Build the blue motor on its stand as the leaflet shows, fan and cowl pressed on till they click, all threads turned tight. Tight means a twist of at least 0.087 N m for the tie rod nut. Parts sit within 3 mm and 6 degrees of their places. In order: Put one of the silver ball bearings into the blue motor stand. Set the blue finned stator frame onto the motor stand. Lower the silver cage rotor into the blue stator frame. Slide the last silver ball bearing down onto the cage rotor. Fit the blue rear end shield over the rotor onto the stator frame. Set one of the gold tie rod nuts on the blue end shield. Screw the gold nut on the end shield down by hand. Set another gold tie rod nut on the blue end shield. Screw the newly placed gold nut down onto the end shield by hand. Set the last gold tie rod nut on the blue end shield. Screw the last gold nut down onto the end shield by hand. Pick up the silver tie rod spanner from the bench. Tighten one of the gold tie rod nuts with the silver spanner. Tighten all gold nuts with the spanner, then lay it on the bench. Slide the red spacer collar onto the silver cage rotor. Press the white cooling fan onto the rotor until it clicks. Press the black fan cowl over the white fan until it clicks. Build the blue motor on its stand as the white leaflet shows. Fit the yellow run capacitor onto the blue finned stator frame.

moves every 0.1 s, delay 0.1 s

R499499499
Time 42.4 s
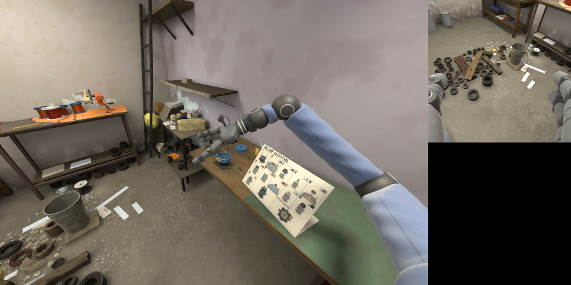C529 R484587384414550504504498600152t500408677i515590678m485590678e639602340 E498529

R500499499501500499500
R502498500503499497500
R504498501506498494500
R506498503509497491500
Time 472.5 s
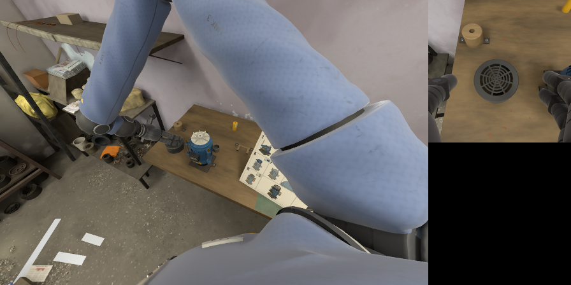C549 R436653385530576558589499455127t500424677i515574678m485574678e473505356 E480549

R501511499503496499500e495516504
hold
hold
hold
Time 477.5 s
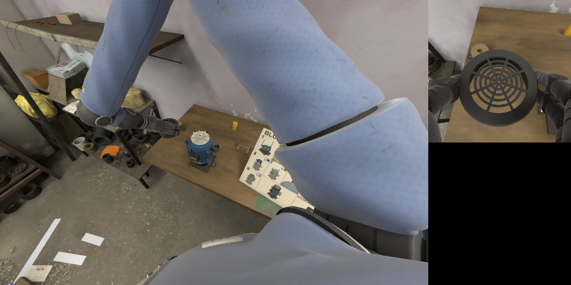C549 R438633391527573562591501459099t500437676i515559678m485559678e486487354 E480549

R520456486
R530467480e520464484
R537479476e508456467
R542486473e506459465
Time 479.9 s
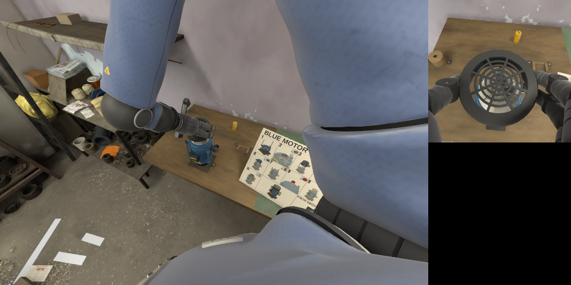C549 R481616365528573562591500458099t500437676i515559678m485559678e502459339 E480549

R504512500
R503518500
R501521500
R500518499
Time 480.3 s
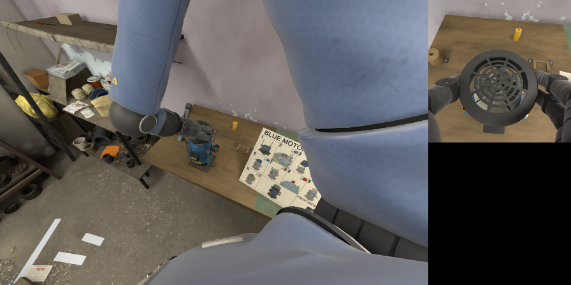C549 R483623366528573562591500458099t500437676i515559678m485559678e498466343 E480549

R499512498
R500505497e496505503
Re500501501
hold
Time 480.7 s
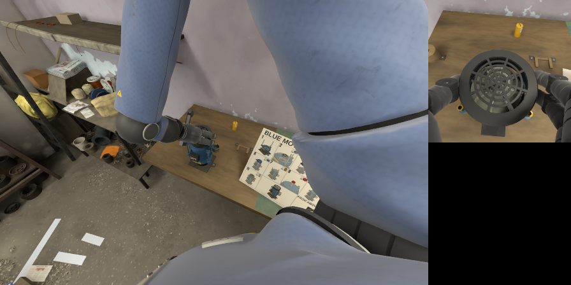C549 R483627365528573562591500459099t500437676i515559678m485559678e495468344 E480549

hold
R499499499
R498500499
R498501499500499500500
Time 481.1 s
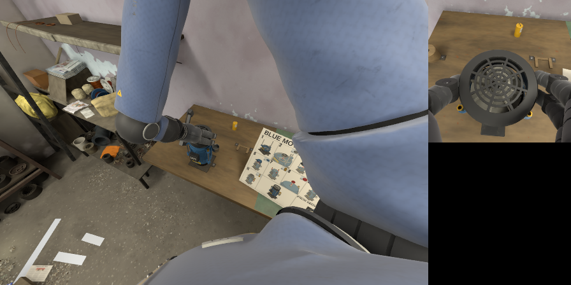C549 R483627365528573562591500458099t500437676i515559678m485559678e495469344 E480549

R499502499
R500503498
R499503498
R499503498
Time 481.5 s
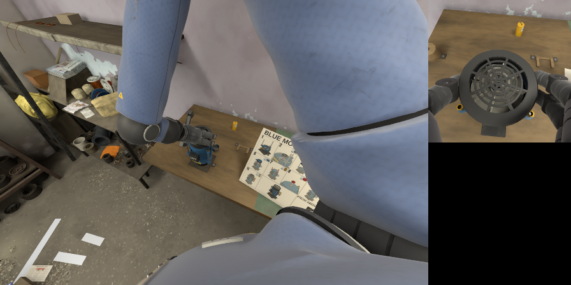C549 R482629366527573563591500459099t500437676i515559678m485559678e494470345 E480549

R499503499
R500503499
R500504498
R499503498
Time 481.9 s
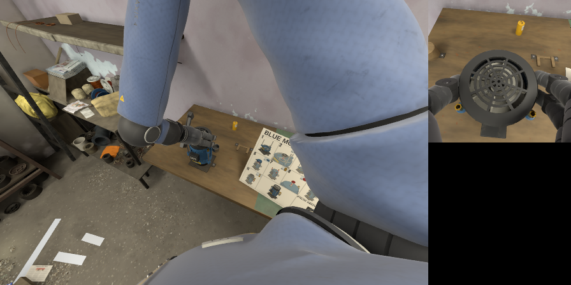C549 R483631366528573563591500459099t500437676i515559678m485559678e493472346 E480549

R499499499
hold
hold
R499499498
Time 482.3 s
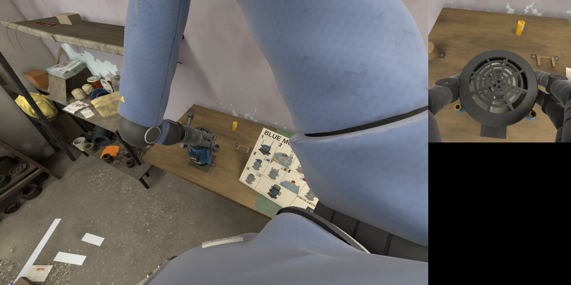C549 R482630366528573562591500459099t500437676i515559678m485559678e493472346 E480549

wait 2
R499501498
R499503498
R499505498
R499507498
R499509499
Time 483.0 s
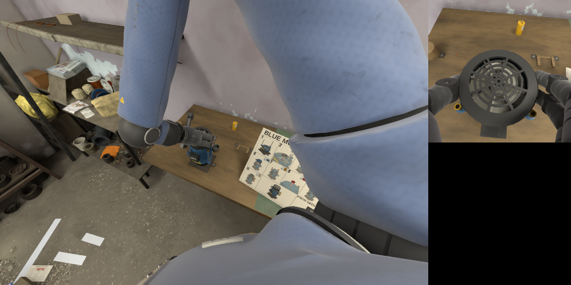C549 R482631366528573563591500459100t500437676i515559678m485559678e492473347 E480549

R500510499499500500500
hold
hold
R500507498
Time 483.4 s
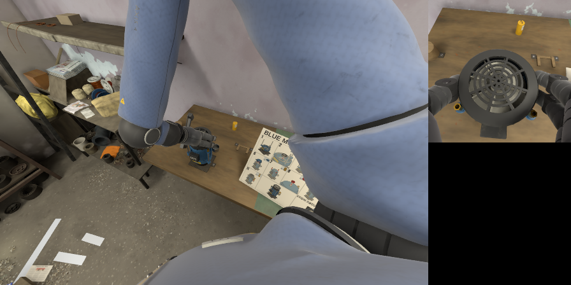C549 R482631366528573563591500459100t500436676i515559678m485559678e492473348 E480549

R499504498
R500503498
R500501498
hold
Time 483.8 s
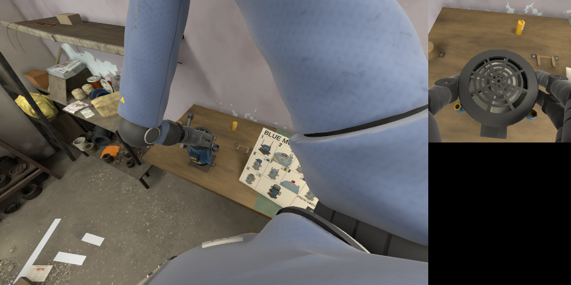C549 R482631366528573562591500459101t500436676i515559678m485559678e493472347 E480549

hold
R500499498t500517500i500487500m500487500
R500498498t500501500i500500501m500500501
Rt500499500i500501500m500502500
R499496498t500498500i500503500m500503500
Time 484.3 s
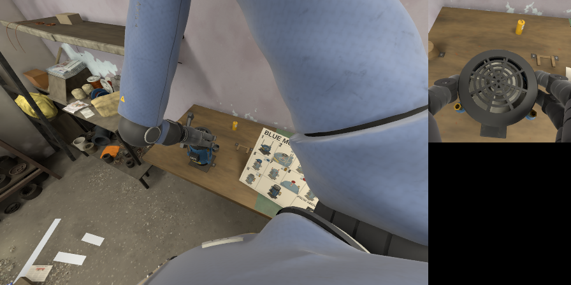C549 R483631366528573562591500459104t500434676i515560678m485560678e493472347 E480549

R499490498t500497500i500504500m500503500
R499482498t500494500i500508500m500508500
R500474499t500490500i500513500m500512500e519479491
R500469499t500493500e522475488
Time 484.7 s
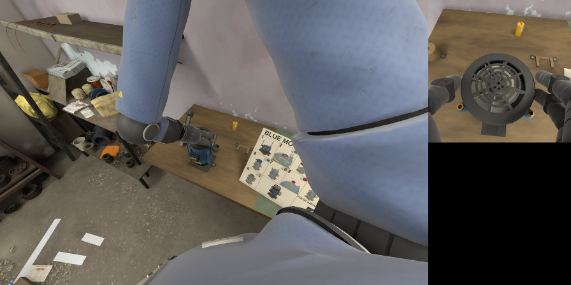C549 R483626365528573562591500459115t500429676i515566678m485566678e498466344 E480549

R499473498
R498481499
R498491500
R499497499
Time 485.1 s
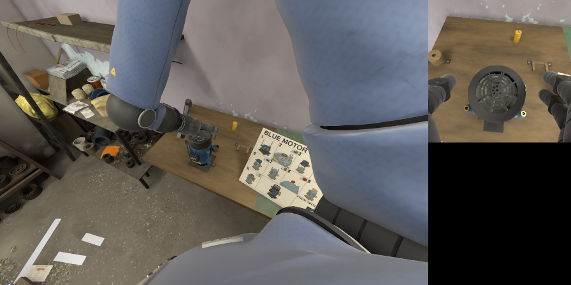C549 R482616366527573562591500459128t500424676i515575678m485574678e504459341 E480549

hold
hold
hold
hold
hold
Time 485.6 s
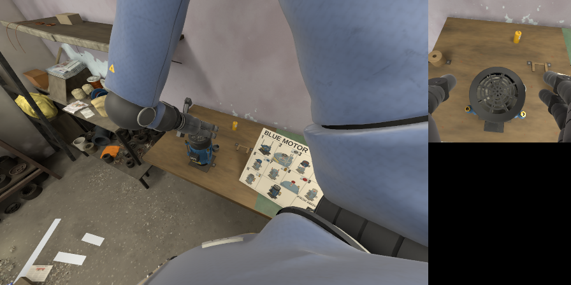C549 R482616366528573562591500459129t500423676i515575678m485574678e504459340 E480549

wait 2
Rt500500501i500501500m500501500
Rt500496501i500505500m500505500
Rt500490501i500510500m500511500
Rt500487500i500513500m500514500
Rt500489500i500510500m500511500
hold
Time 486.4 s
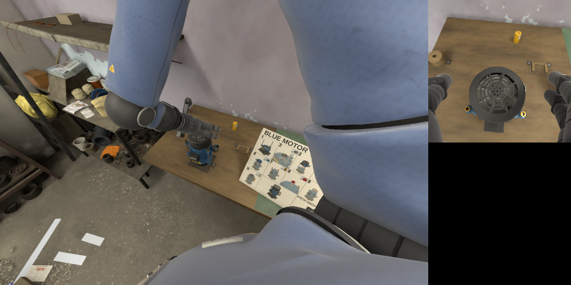C549 R482616366528573562591500459152t500411677i515587678m485588678e504459340 E480549

Rt500498500
hold
hold
R506501503499500501500t500509500i500492500m500491500
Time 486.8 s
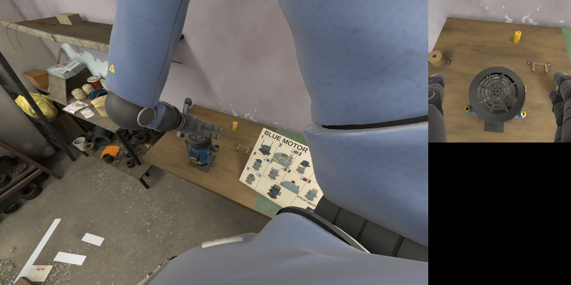C549 R482616366528573562591500459152t500408677i515590678m485591678e504459340 E480549

R513504510498500501500t500512500i500488500m500488500
R522507517497500501500t500510499i500489499m500490499
R529510523495500502500t500508499i500490499m500490499e549507526
R533512527494500503500t500507499i500489499m500489499e562509528
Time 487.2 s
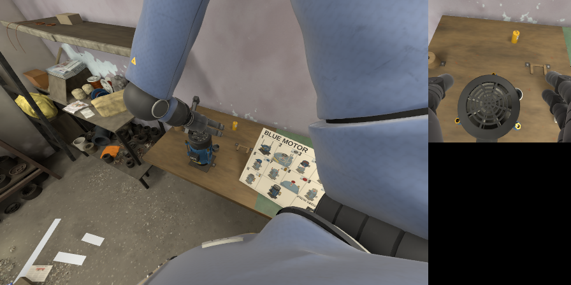C549 R492619373526577558591500459133t500421677i515576678m485577678e519461349 E480549

R536512529494500503500t500507500i500488500m500488500e571513528
R537512530494500503500t500507500i500488500m500488500e576516526
R538512531494500503500t500507500i500487500m500487500e577518521
R538513531494500503500t500508500i500488500m500488500e577520516
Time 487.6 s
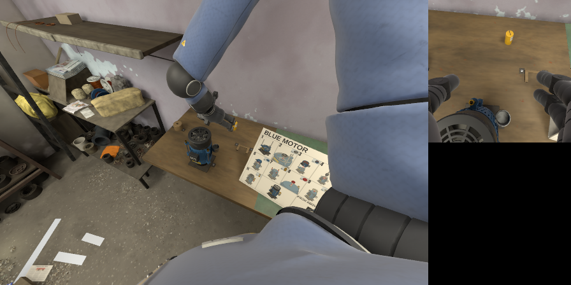C549 R508626386523584550591500459109t500430677i515561678m485561678e550467359 E480549

R536513530494500503500t500508500i500488500m500488500
R534511528495500503500t500509500i500488497m500488498e574528510
R531510526495500503500t500509500i500488492m500488493e572533509
R532511523495500502500t500510500i500487487m500488488e570536506
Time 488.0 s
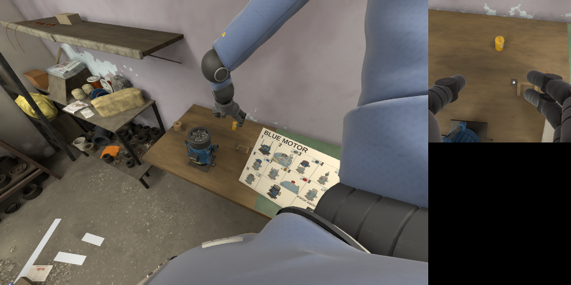C549 R523632399519589542591500459082t500440677i515545674m485545675e582478363 E480549

R534511521495500502500t500510500i500487486m500487485e568537501
R537512518495500503500t500510498i500489490m500489489e568538495
R540513510495500503500t500511491i500490495m500490494e569538490
R543514501494500503500t500512485i500492498m500491498e567540485
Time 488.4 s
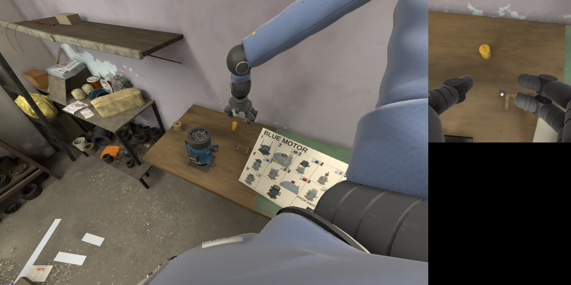C549 R539638406515593534591500459054t500454674i515530660m485530661e611493360 E480549

R544513492494500503500t500512485m500494500e567541479
R545513485494500502500t500511490i500496500m500496500e567542474
R546513481494500502500t500508496m500498500e564544470
R545514480494500502500t500506499e560545466
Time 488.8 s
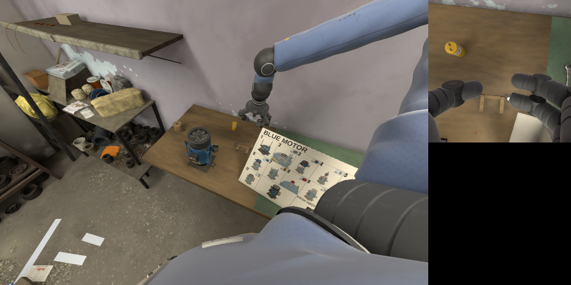C549 R559645401510596524591500459033t500468659i515524660m485524660e640511349 E480549

R545514480494500502500t500505500e555546463
R545514480493500502500t500504500e552548460
R545514480493500502500t500505499i500498499m500498499e547549458
R545514481494501502500t500502500i500501500m500499500
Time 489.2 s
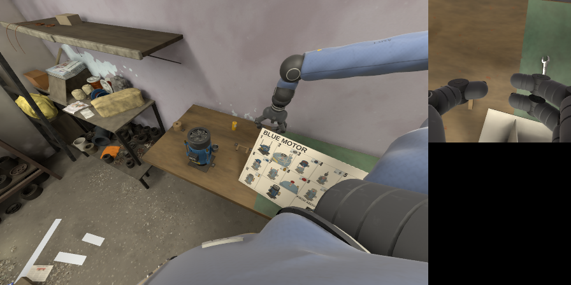C549 R579652392506599514592501460027t500474658i515523660m485523660e663532331 E480549

R544514481494501502500t500503499i500497499m500497499
R541515481493500502500t500500501i500501500m500501500
R536517484494500502500
R529519487495500501500
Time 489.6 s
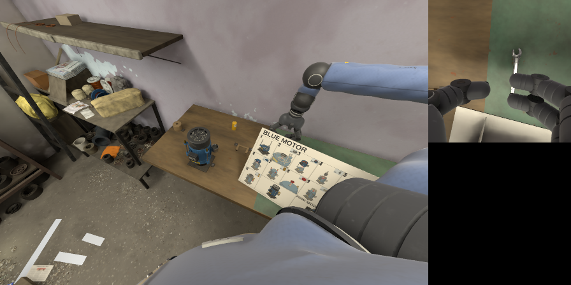C549 R597660385501600505591502460025t500476659i515523660m485523660e676553313 E480549

R518517492496500500500
R507513496497500500500
R501507499e500502501
R500501499e500503500
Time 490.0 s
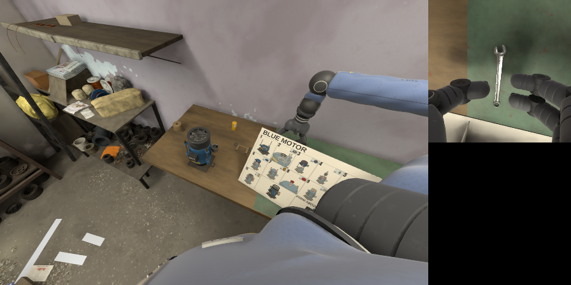C549 R602666383500600500591500460026t500475659i515523660m485524660e677556310 E480549

Re501503499
hold
hold
hold
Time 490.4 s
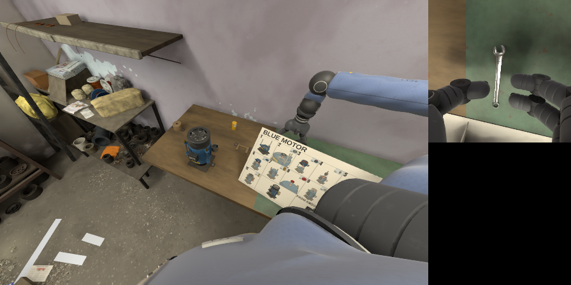C549 R602666383500600500591500460026t500475659i515523660m485524660e677557310 E480549

hold
hold
R499498499
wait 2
R499507499
R499517499
R498526499499500500500
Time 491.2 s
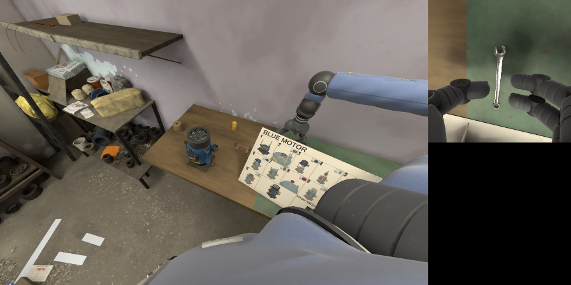C549 R602668383500600500591500460026t500475659i515523660m485524660e677556312 E480549

R498530498
R499526498e498503506
R500517498e501508501
R500507499
